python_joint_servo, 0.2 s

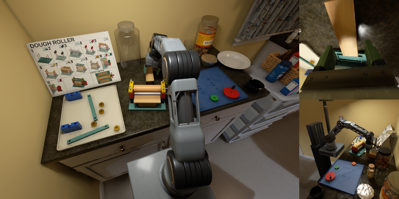R joints 11 40 70 12 69 -2, 615 -73 92, 5 19 -98, -23 -95 -20, 68. Torso joints 520. Base. Camera 12 142 602, 59 -20 -78, -32 -95 0
arm.servo_j([0.197, 0.701, 1.227, 0.215, 1.211, -0.040])
arm.gripper.move(0.068)
torso.move(0.520)
base.move(0.000, 0.000, 0.000)

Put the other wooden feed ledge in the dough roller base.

arm.servo_j([0.183, 0.729, 1.251, 0.220, 1.164, -0.020])
